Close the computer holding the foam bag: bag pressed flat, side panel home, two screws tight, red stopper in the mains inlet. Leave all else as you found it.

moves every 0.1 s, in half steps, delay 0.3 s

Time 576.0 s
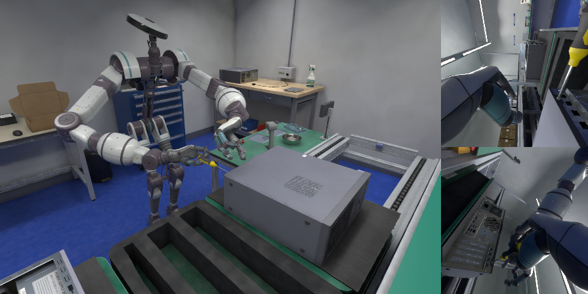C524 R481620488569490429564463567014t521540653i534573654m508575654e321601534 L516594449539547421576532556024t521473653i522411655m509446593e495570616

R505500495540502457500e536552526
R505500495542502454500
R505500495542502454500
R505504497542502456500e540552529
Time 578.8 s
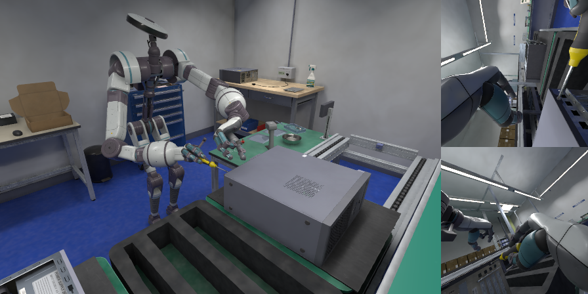C524 R482619488563507423437446444014t521540653i534573654m508575654e355644567 L516594449539547421576532556024t521473653i522411655m509446593e495570616

R503498495541502458500
R503500495541500458500e537516532
R503500495541500458500
R503500495541502458500
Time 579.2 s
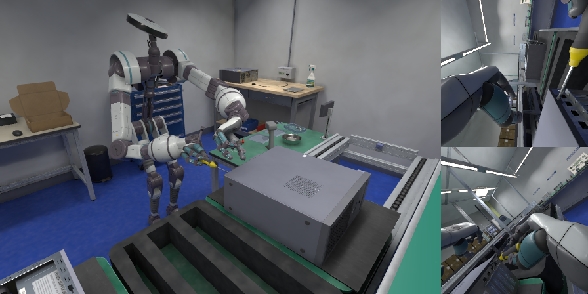C524 R482619488566510426426491433014t521540653i534573654m508575654e362648575 L516594449539547421576532556024t521473653i522411655m509446593e495570616

R503498495541502458500e539508529
R503498495541502458500
R502498493541500458500
R503502495541500458500t505519494m500491496
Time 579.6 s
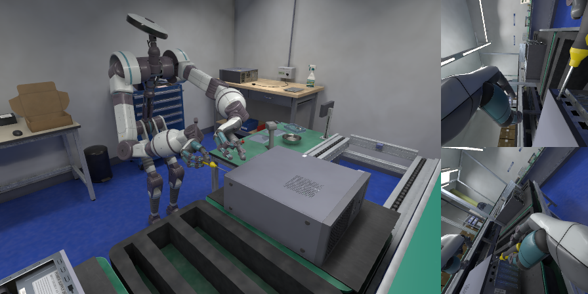C524 R482619488569511428429527435014t521540653i534573654m508575654e368651581 L516594449539547421576532556024t521473653i522411655m509446593e495570616

R503500495541500458500e535504522
R503500495541500458500
R500500494541500460500
R503500495535500466500e558502547
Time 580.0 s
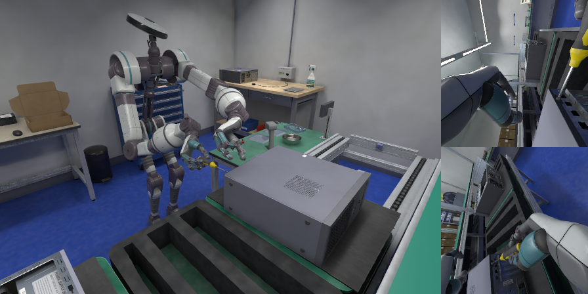C524 R482619488572510431443564449014t519540653i534572654m508576654e375653588 L516594449539547421576532556024t521473653i522411655m509446593e495570616

R505498497526500475500t508519495i497489496e589502582
R506500499521500478500e619494608
R506502499520500480500e625480608
R506504499513502486500t510520494i497490496m500489496e586480569
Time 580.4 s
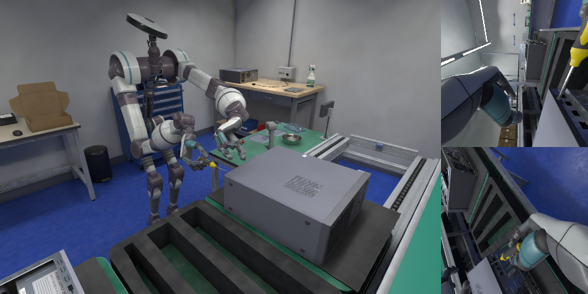C524 R481618488575509434461586467014t518540652i534572653m509577654e386654598 L516594449539547421576532556024t521473653i522411655m509446593e495570616

hold
R500502498500500500500t512520494 L499502496
R500498498
hold
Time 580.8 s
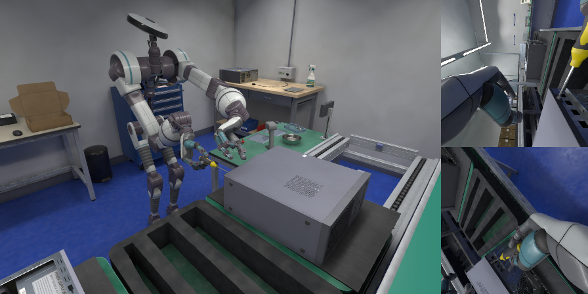C524 R482619488575507435469592475014t517539653i533571653m509577654e403651613 L516594450539547421576532556024t521473653i522411655m509446593e495570616

hold
hold
R501500498500500502500
R501500498490500511500e472508478
